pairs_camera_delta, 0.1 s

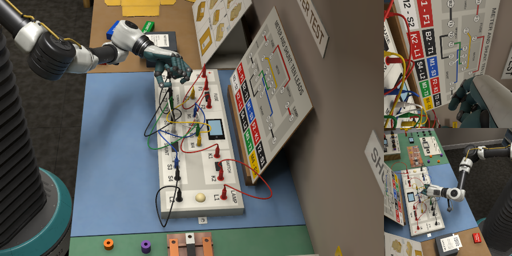R -46 -122 1532, 26 96 -15, 96 -27 -11, 14, tips 17 27 106, 18 67 108, 6 43 75, -10 40 66, -22 39 60. Base. Camera 1131, 3 -72 -69

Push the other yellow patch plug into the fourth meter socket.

position x=-46 y=-32 z=+17 rotation rx=+0.7 ry=-1.1 rz=-3.9 grip=-1 thumb thumb_x=+0 thumb_y=+0 thumb_z=+0 index index_x=+0 index_y=+0 index_z=+0 middle middle_x=+0 middle_y=+0 middle_z=+0 ring ring_x=+0 ring_y=+0 ring_z=+0 little little_x=+0 little_y=+0 little_z=+0 | base forward=+0 left=+0 turn_left=+0.0
